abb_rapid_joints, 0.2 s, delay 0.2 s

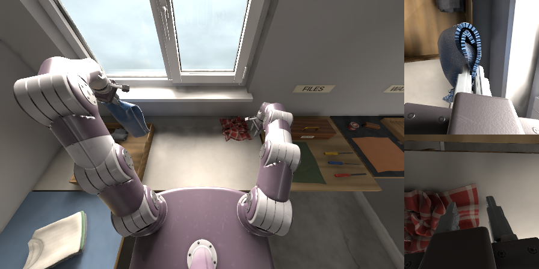R joints 19 67 18 44 0 52 59, 572 -368 882, -1 0 -100, -98 -20 1, 44. L joints 27 30 -7 90 1 43 53, 535 423 1195, 37 17 -91, 92 -21 33, 7. Torso joints 782. Base. Head 0 55. Camera 16 0 1647, 57 0 -82, 0 -100 0
T_ROB_R: MoveAbsJ [19.3,66.9,17.9,43.6,-0.1,51.8,59.0], vmax, fine, tool0;
T_ROB_R: g_MoveTo 44.0;
T_ROB_L: MoveAbsJ [26.6,30.1,-7.1,90.1,1.1,43.0,52.5], vmax, fine, tool0;
T_ROB_L: g_MoveTo 7.4;
Set_torso [782.1];
Set_base [0.0,0.0,0.0];
Set_head [0.0,54.9];

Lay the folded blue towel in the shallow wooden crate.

T_ROB_R: MoveAbsJ [19.4,66.7,18.0,43.7,-0.1,51.7,59.0], vmax, fine, tool0;
T_ROB_L: MoveAbsJ [29.1,41.5,-6.3,79.7,0.4,42.5,59.5], vmax, fine, tool0;
T_ROB_L: g_MoveTo 4.3;
Set_base [0.1,0.0,0.0];
